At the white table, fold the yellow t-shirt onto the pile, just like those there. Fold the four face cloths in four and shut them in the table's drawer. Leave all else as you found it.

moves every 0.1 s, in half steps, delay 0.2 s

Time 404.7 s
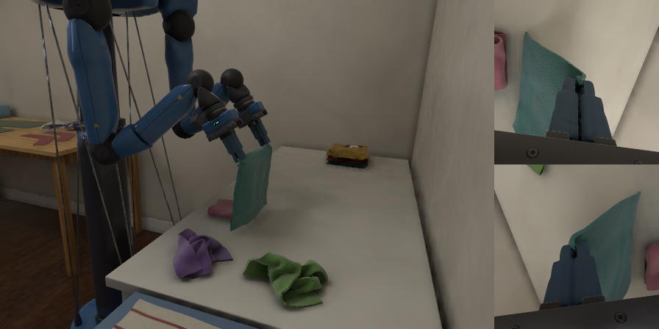C516 R498563480549585481421553530004e403559488 L517563529549585481579447469006e441559585

hold
hold
hold
hold
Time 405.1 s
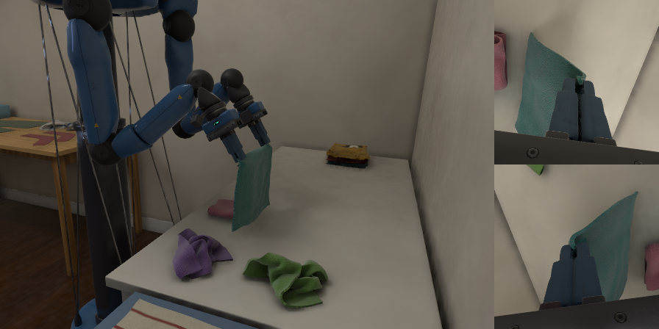C516 R498563480549585481421553530004e403559488 L517563529549585481579447469006e441559585

hold
hold
hold
R508520497503500503500 L505522498503500503500
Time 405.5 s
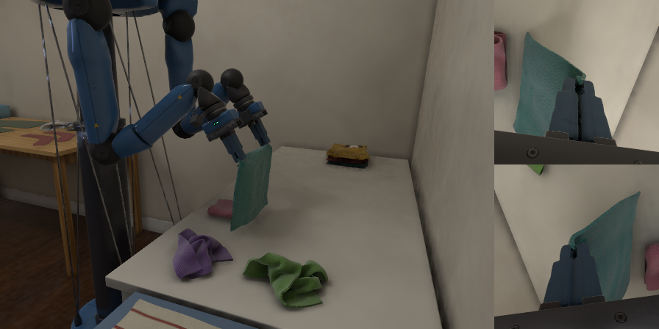C516 R498563480549585481421553530004e403559488 L517563529549585481579447469006e441559585

R515538496503502508500 L513542495503500508500
R527538490502502510500 L524540491505500509500
R535528485503500508500 L535530487505500509500
R538524484505500509500 L538526484505500509500
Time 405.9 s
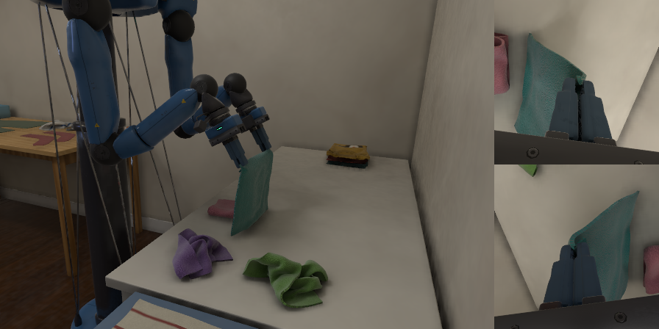C516 R501569479545587482419549532004e406559488 L520569528545587483581451468006e443559584

R538524484505500509500 L538524484503500508500
R535528485502500510500 L535526487503500508500
R532530488502500510500 L532530488504500511500
R530532487504500511500 L531532490504500511500
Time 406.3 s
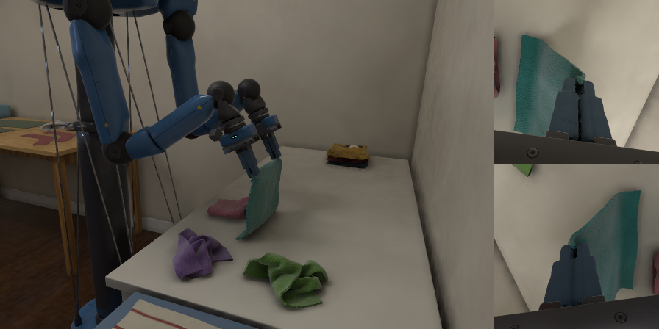C516 R509574475539591485415542533004e415558487 L528574524539591485584458467004e450558579

R531532486504500511500 L533532491505500509500
R531532486502500510500 L534532489505498509500
R531532486502500510500 L532532488505498509490
R528534487504500511500 L529536489504500511500
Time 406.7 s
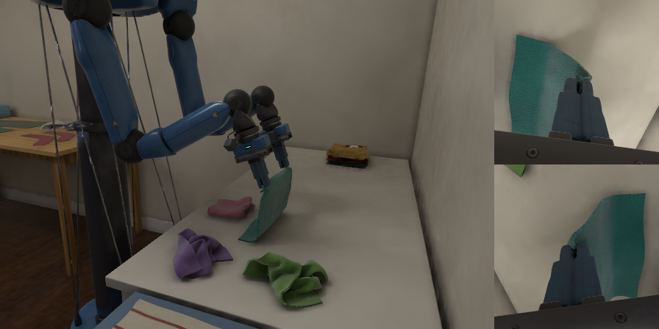C516 R516581473532594488412535534004e423556486 L535581522532594487587465466003e457556574

R527538490504500511500 L528540491504500511500
R525540489504502511500 L528540493507500510500
R526540488504502511500 L526540492507500510500
R526540488504500511500 L526540492504500511500
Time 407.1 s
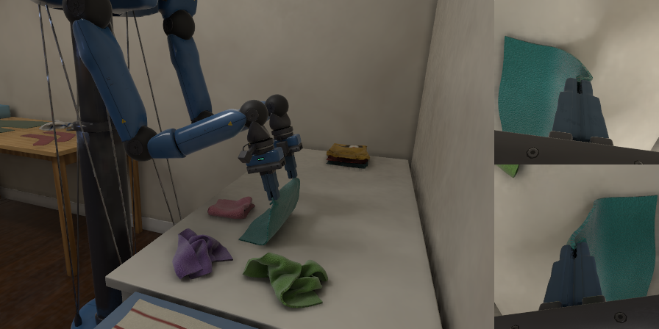C516 R522590471525596490410527535004e431553485 L541590519525596490590473465003e464553570

R525536489504500511500 L526538492504500511500
R514522493 L517522497
hold
L499500502
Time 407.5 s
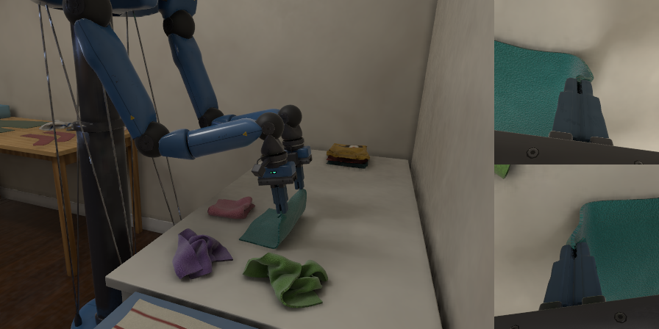C516 R527597469518598493409519536004e438550483 L546597517518598493591481464003e470550567

R496500498 L497500503
hold
hold
hold
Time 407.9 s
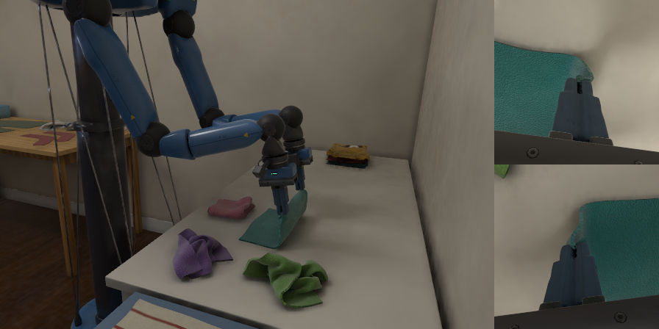C516 R527597469519598493409520536004e438550483 L546597517518598492591480464003e470550567

hold
R480508504501500503500 L484508506503498503500
R461516508500500504500 L469516510505498504500
R455518508501500507500 L464518512505500504500
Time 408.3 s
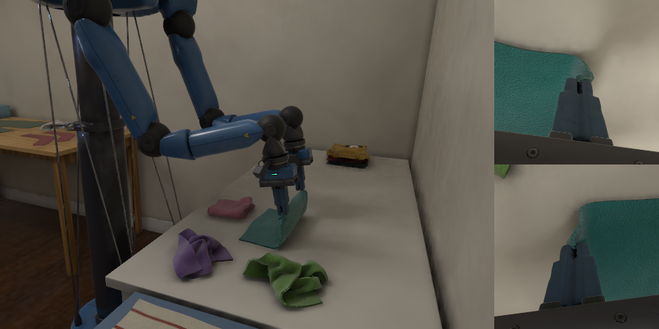C516 R526598469518598494409519536004e437551483 L545598518517598493592481465003e469551567

R455518508501500507500 L464520512504500506500
R460526510502500510500 L465526513503498508500
R465534510502500510500 L467532514505498509500
R466536511502500510500 L469536514505500509500
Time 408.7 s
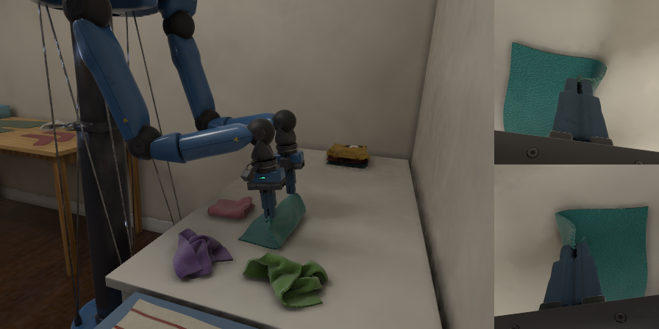C516 R518601471514599495408515536004e431553484 L538601519514599495592485464003e466552568

R466536511502500510500 L469536514505500509500
R472538509502500510500 L472538513505500509500
R477538507503500508522 L477538511504500506523
R485524504 L488524508503500503500
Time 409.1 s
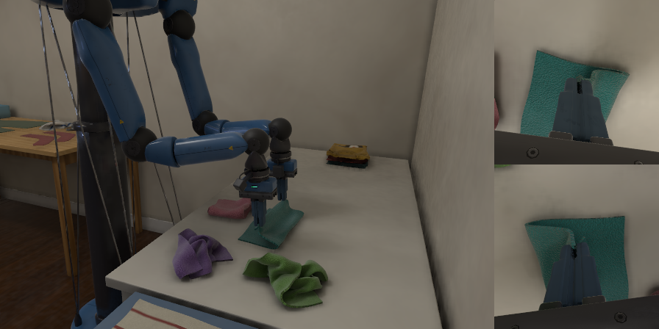C516 R510610474507600497407507536004e427555485 L530610522506600498593493464003e462554571

L496510505
hold
hold
hold
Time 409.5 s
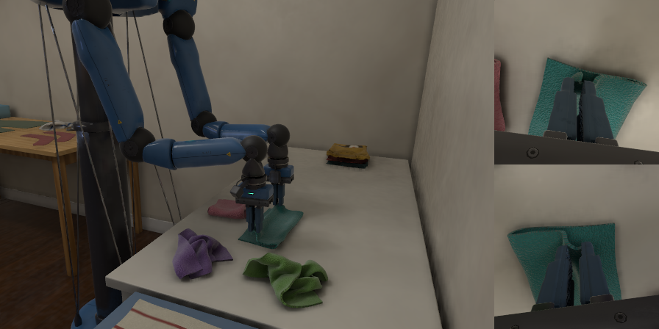C516 R509613474505600498407505536026e426555485 L529613523505600499593495464023e461554571

hold
hold
R500494500500500500505 L500494500500500500506
R497468501498500495500 L497468501498500495500
R495438502496500489511 L495438502496500489511
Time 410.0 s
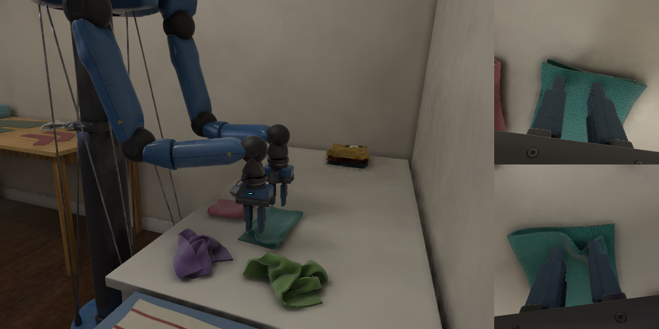C516 R509613474505600498407505536026e426555485 L529613523505600499593495464026e462554571

R492424503496500489500 L490424502496500489500
R492428503496500489500 L492428503496500489500
R495458502 L497458503
R499488502 L500488500499500497500
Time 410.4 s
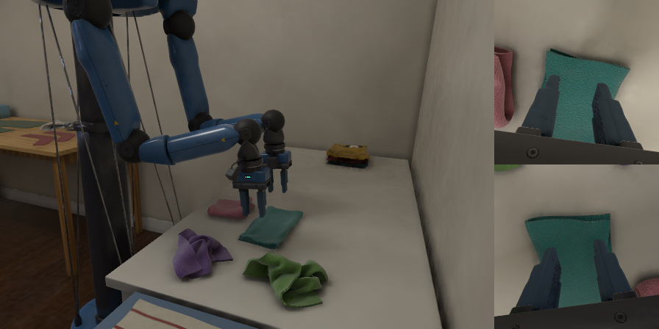C516 R507597475513599495408514536037e422556486 L528598524513599496592486465037e458556573

R503500499
hold
hold
hold
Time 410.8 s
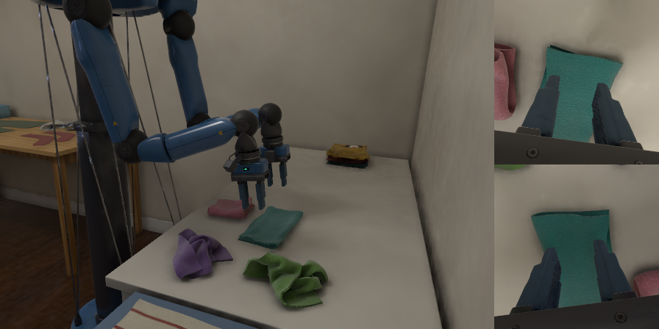C516 R507596475514599495408515536037e422556486 L528596523514599495592485465037e457556574

R497498501 L497498501
R497498501
hold
hold
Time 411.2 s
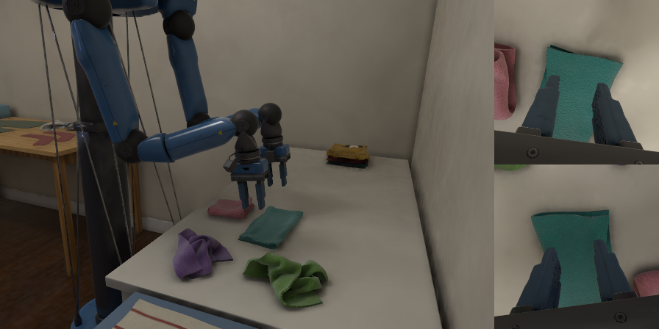C516 R507596475514599495408515536037e422556486 L527596524514599495592485465037e457556574

R488498492501506498503 L497500488499486502500
R475496482502512496504 L493502477501472503503
R470494479502514496500 L491502472501468503500
R470494479502514496500 L489504471498466504504
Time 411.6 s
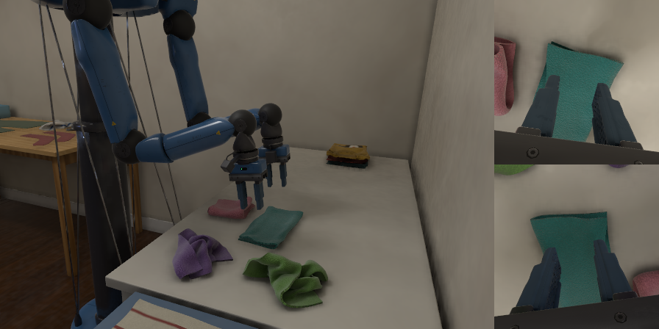C516 R504595473515599495410516540041e419557486 L527596521514599497596486475037e458555572

R472494480502514496503 L489504471498466504500
R472494480502516496505 L490504473499468502500
R472494480502516496500 L492504474499468502500
R472494480502514496500 L491504472498468504503
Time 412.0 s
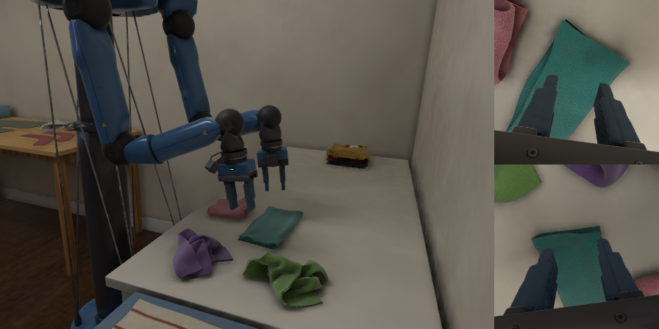C516 R498594468517598494415518550046e412558486 L525597515512599500599488500041e460554568

R472494478501514498500 L491504472500468504500
R472494478501514498505 L491504472500468504500
R472496480502514496500 L491502472499468502500
R472496480502514496500 L491504472499468502500
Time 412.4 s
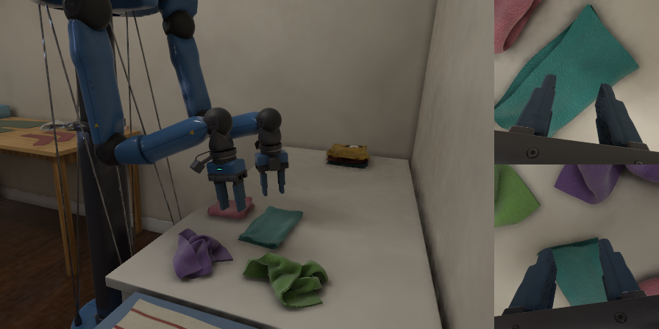C516 R492593464518598493421519558051e408559486 L523598509510600502597490522044e461553565

R472494480502514496500 L491504472498468504500
R472492480502514496504 L489504471498468504504
R472494480501514498500 L491502472499468502500
R472494480501516498500 L491502472499468502505
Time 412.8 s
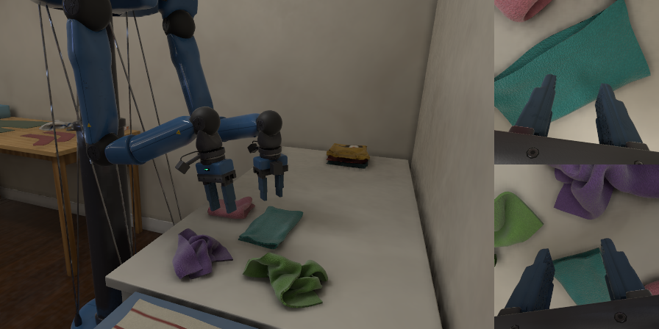C516 R485592459521598493429520568055e401559487 L521599502506600504587493548044e464550559

R472494480502516496500 L491504472498468504500
R472494480502514496505 L491504472498468504500
R472494480502514496500 L491502472499466502500
R470496479502514496506 L491504472499468502500
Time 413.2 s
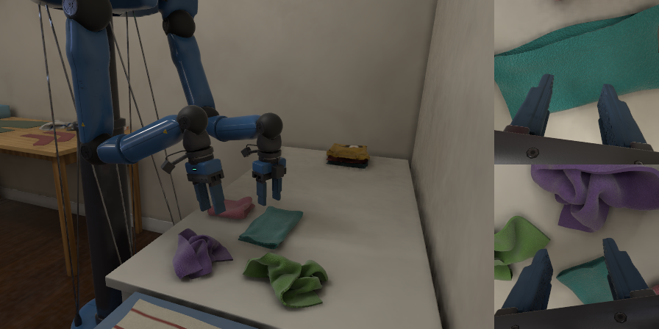C516 R479590455522597492438521576060e396559489 L519600496503600504573495569049e466547554

R466496482503520497500 L489512471499476502500
R461496489505526498505 L489518471503484499500
R460496491505528498500 L491520472503488497500
R460496491507530499506 L491520472501488498500
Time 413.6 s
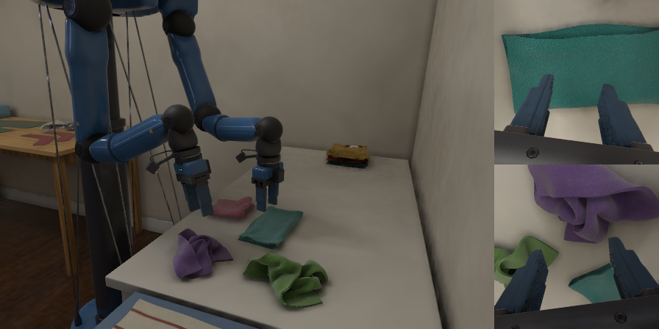C516 R472589451523597491451520585071e391559492 L517603489502600506558494581049e467545549

R461496489508530497500 L491520472501488498500
R460496491506530496506 L491520472501488498500
R460496491505528498500 L489520471501488498500
R460496491507528499505 L489520471502488496500
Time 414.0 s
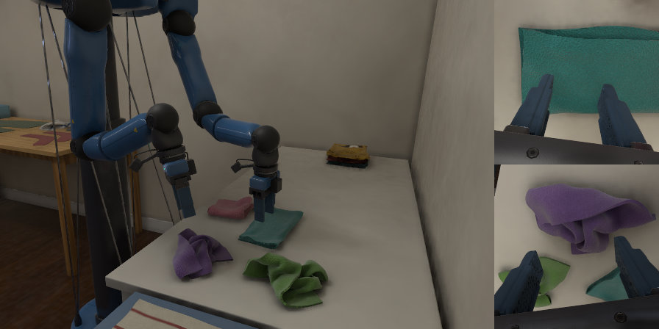C516 R463589449523597491473516595083e386558497 L515608483503600507550492586049e468541544

R459496490508530497500 L491520472503488497500
R459496490508530497506 L491522472503486499500
R460496491505528498500 L492520470501486498500
R465496490505526498500 L491518472501488498500
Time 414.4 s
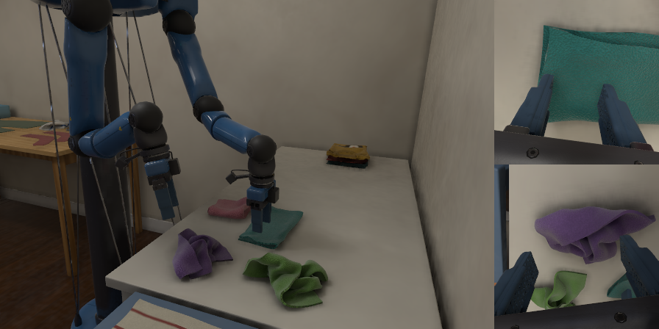C516 R453588446523597491495510599094e384557502 L513613476503599510541490591049e470535536

R477498494504516500500 L494510484501494498500
hold
hold
hold
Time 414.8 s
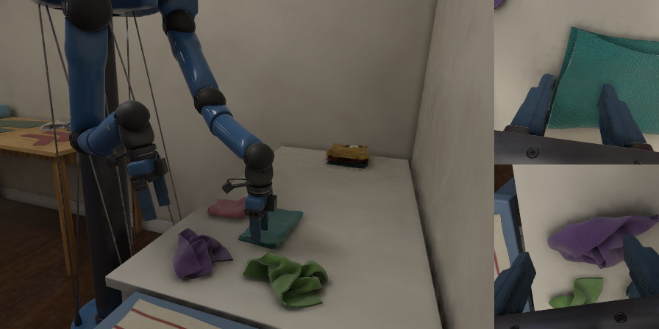C516 R448587445523597491508507599094e383556505 L511615472504599511535488593049e471530531

L500500500
hold
R501500498
hold
hold
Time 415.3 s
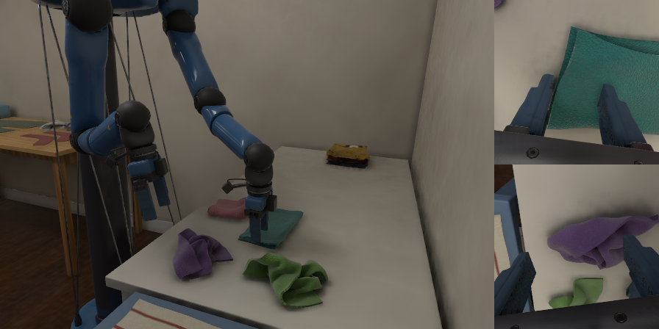C516 R449587445523597491507507599094e383556505 L511615472504599511536488593049e471530531

hold
R500502500 L499504502
R500512500e499512502 L500512500e500512500
R500518500e499520502 L500518500e500520500
R500512500e500516500 L500512500e500518500
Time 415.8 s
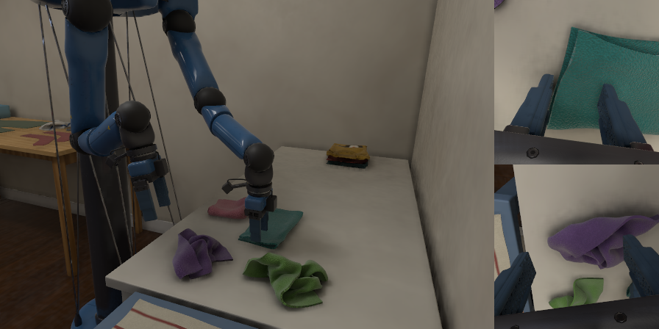C516 R449588445523597491507508599094e383557505 L511616472504599511536488593049e471531531

Le500506500
L500500500
R499500502
hold
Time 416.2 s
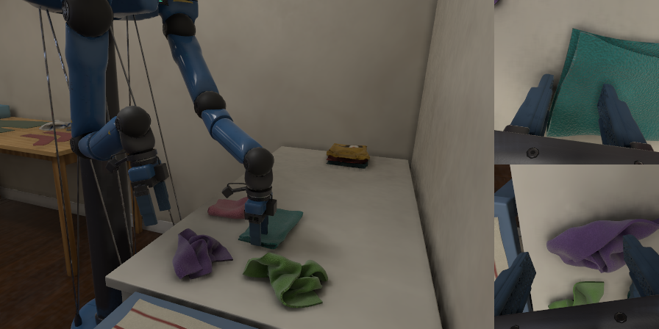C516 R449590444523597491507507599094e383559505 L512618472504599511536488593049e471533531

hold
L499504502
L497510507
L496512509
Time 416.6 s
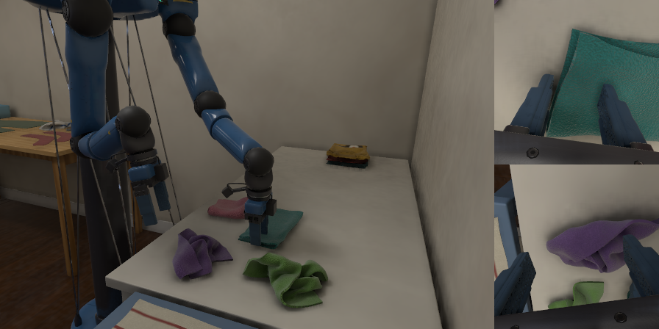C516 R449590445523597491507507599094e383559505 L511618472504599511536488593049e471533531

L500508504
L501506503
hold
L501504503
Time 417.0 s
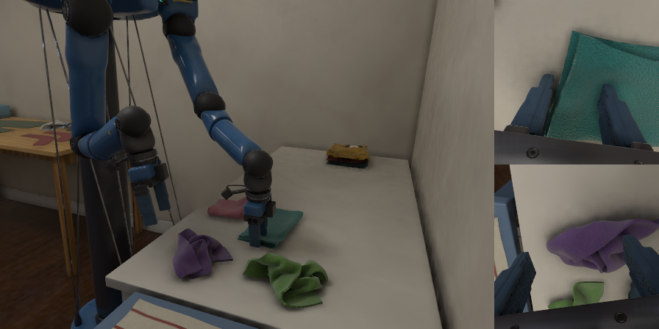C516 R449590445523597491507507599094e383559505 L511620473504599511536489593048e471533531

hold
L499504502500500500492
hold
hold
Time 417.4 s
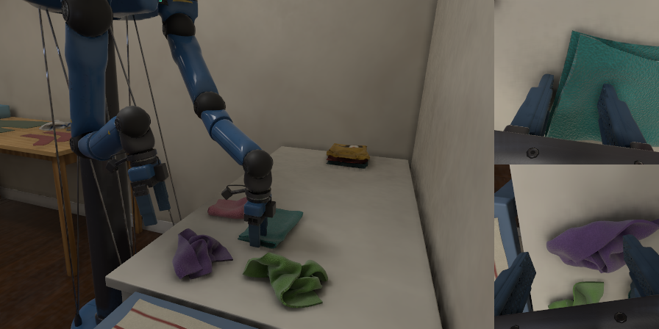C516 R449590445523597491507507599094e383559505 L511620473504599510536489593048e471534532

L501506503
hold
L499504502
L499504502500500500492
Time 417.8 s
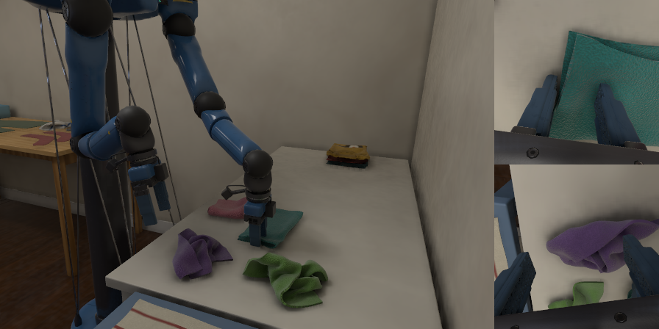C516 R448590445523597491507507599094e383559505 L511620473504599511536488593041e471533531

hold
hold
hold
L500506500499500502492
hold
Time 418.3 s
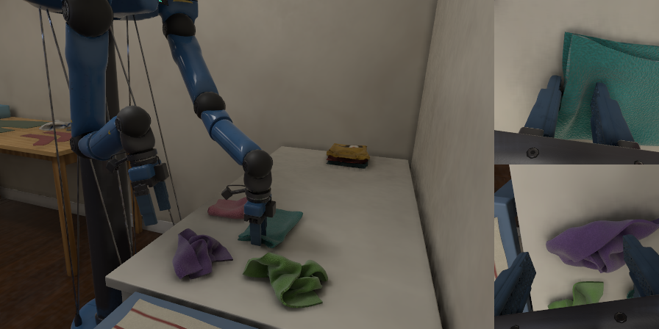C516 R449590445523597491507507599094e383559505 L511620474505599511536488593034e471534532

L498504499
hold
L498506499500500500492
hold
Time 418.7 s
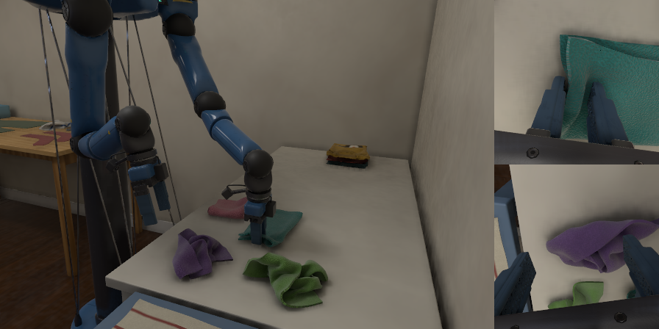C516 R449590445523597491507508599094e383559505 L511620474504599511536488593026e471533532

L498504499
hold
L498506499497500501492
hold
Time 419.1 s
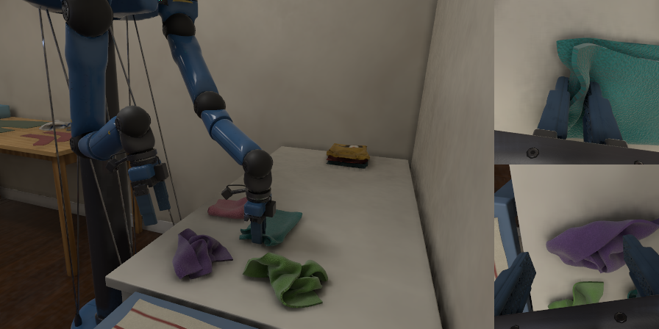C516 R449590445523597491507507599094e383559505 L511620474505599511536488593019e471533531

hold
hold
L500506500500500500493
L500506500500500500493
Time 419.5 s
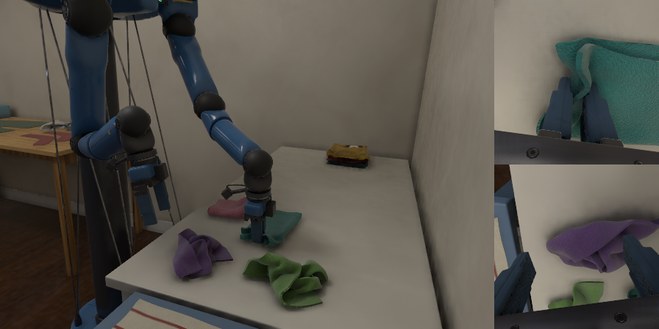C516 R449590445523597491507508599094e383559505 L511620474505599511536488593015e471534532

L498506499499500502494
L498504499499500502494
L500504500500500500494
hold
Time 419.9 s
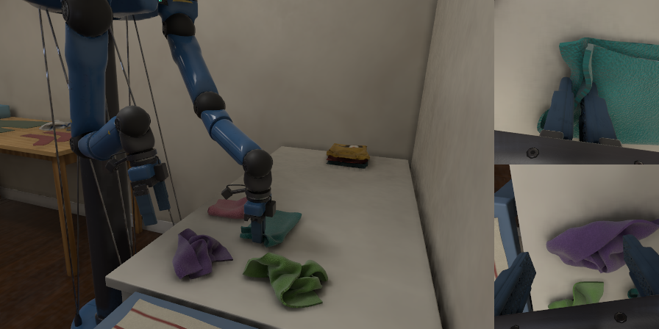C516 R449590445523597491507507599094e383559505 L511620473504599511536488593012e471533532

hold
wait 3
L499494502494500504500
L500482504486500507500
L501476507484500506495
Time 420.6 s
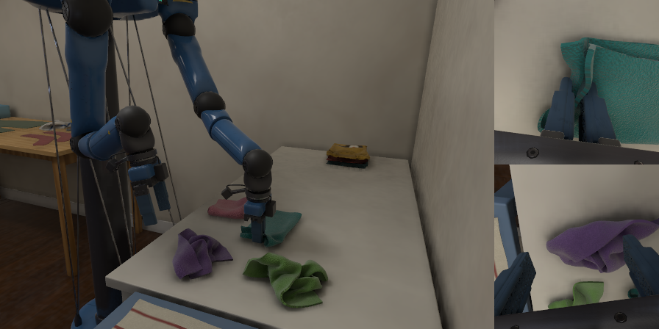C516 R449590445523597491507507599094e383559505 L511619473504599511536489593011e470535533

L503472508486500507500
L504470511483500508500
L507472514481500507500
L506472516481500509500
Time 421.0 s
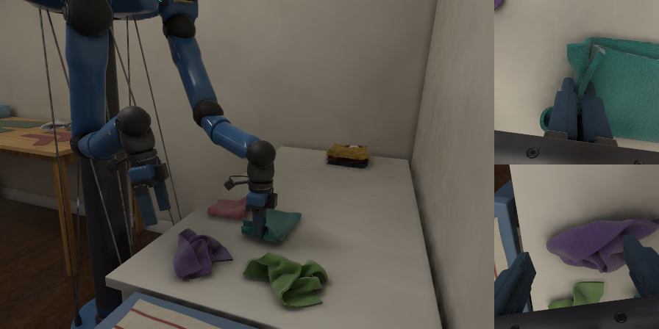C516 R449590445523597491507507599094e383559505 L512614475499600499536501593008e468543543

L508470517479500508500
L508472517479500508500
L506474516481500507500
L505484509489500504500
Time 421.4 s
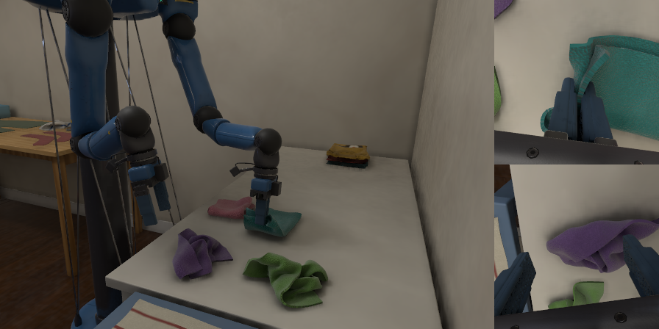C516 R449590445523597491507507599094e383559505 L513607478494598483535518592008e467549552

L501496503497500503500
hold
hold
hold
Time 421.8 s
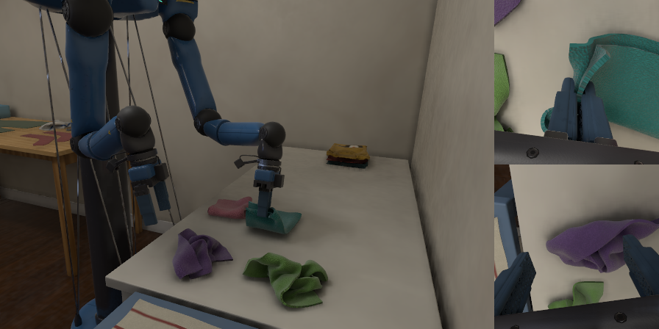C516 R449590445523597491507507599094e383559505 L514605480491597477535525590008e467550554

L500498500
L503494508495500502500
L509486519488500503500
L513480528484500506500
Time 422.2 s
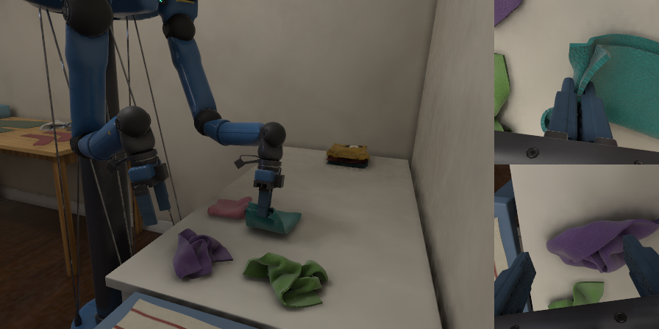C516 R449590445523597491507507599094e383559505 L514604481490596475535527590008e467550555

L514478531481500507500
L514482533479500508500
L515488535478500510500
L515492535478500510500
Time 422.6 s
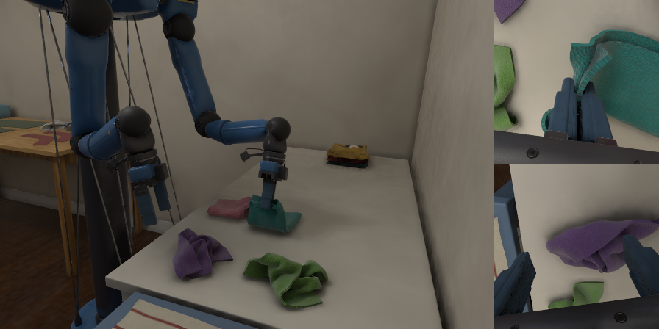C516 R449590445523597491507507599094e383559505 L517600487486591462533541585008e466553563

L517494534476500509500
L515500534473500510500
L515510534473500512500
L515518535470500513500
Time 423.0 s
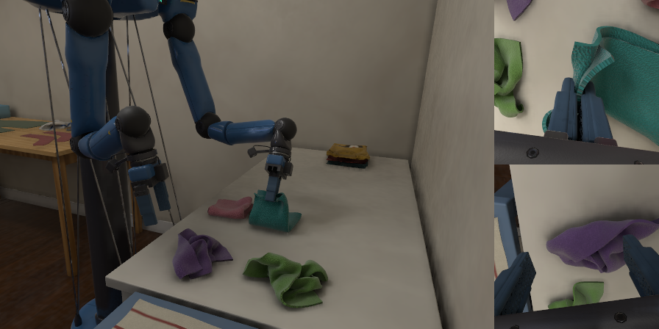C516 R449590445523597491507507599094e383559505 L521599495479582446530558576008e466556570

L515518534470500513500
L515518529473500510500
L511518523477500507500
L508520517481498507500
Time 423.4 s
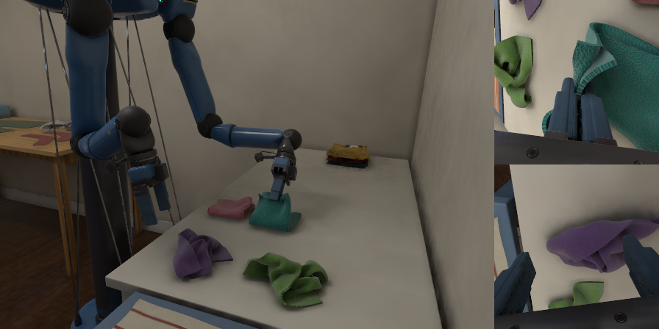C516 R449590445523597491507507599094e383559505 L524603502473566430524575561008e467556576

L506522516481498507500
L505516513487500505500
hold
L502502501
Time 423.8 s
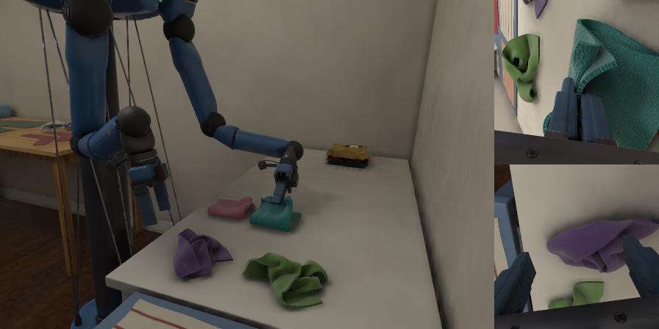C516 R449590445523597491507507599094e383559505 L525607506470554421520584551008e470555578

hold
L498500499
hold
hold
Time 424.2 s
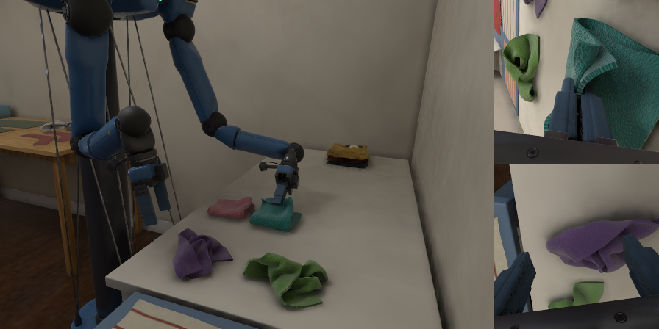C516 R449590445523597491507507599094e383559505 L526607506470554422520584551008e470555577

L500500500499500502500
L500502500
hold
hold
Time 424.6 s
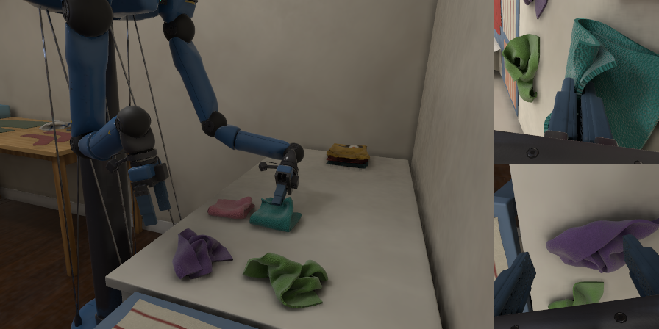C516 R449590445523597491507507599094e383559505 L526608506470554422519584551008e470555577

hold
L502504510496500500500
L505508518493500501500
L507510519493500501500
L507510519495500502518
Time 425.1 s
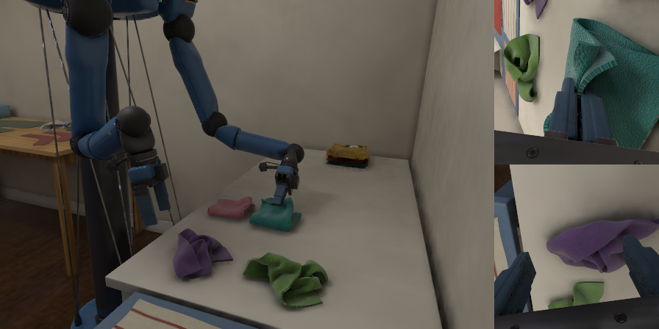C516 R449590445523597491507507599094e383559505 L526608507470553420519585549008e471555578

L504504511
L501496503
hold
L499498502
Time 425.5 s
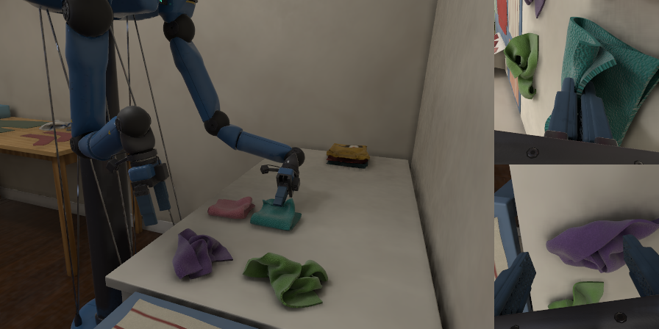C516 R449590445523597491507507599094e383559505 L527610510469550419518587546011e473554579

L506496516505500498500
L511492529511500496503
L513490535511500496500
L513490535511500496500
